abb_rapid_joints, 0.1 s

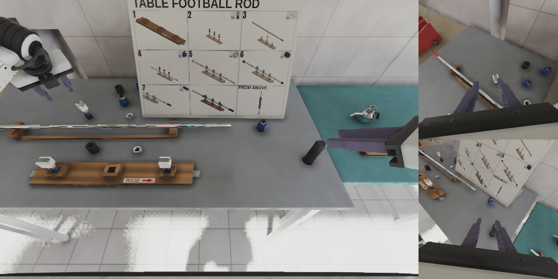R joints -14 51 29 127 -102 76 -18, 433 -332 987, 58 40 -71, 57 -82 0, 38. L joints 56 46 -39 79 -150 90 57, 634 492 980, 42 41 -81, 70 -71 0, 54. Torso joints 390. Base. Head 0 52. Camera 145 0 1352, 62 0 -79, 0 -100 0
T_ROB_R: MoveAbsJ [-14.0,51.4,29.1,127.2,-102.4,76.3,-17.6], vmax, fine, tool0;
T_ROB_R: g_MoveTo 38.2;
T_ROB_L: MoveAbsJ [56.5,46.1,-39.2,78.9,-150.0,89.5,57.5], vmax, fine, tool0;
T_ROB_L: g_MoveTo 54.3;
Set_torso [389.8];
Set_base [0.0,0.0,0.0];
Set_head [0.0,52.0];

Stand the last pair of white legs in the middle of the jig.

T_ROB_R: MoveAbsJ [-14.0,51.4,29.1,127.1,-102.3,76.3,-17.7], vmax, fine, tool0;
T_ROB_L: MoveAbsJ [61.9,41.4,-50.2,66.0,-149.4,82.9,64.2], vmax, fine, tool0;
Set_base [-0.2,0.0,0.0];
Set_head [-0.1,51.9];
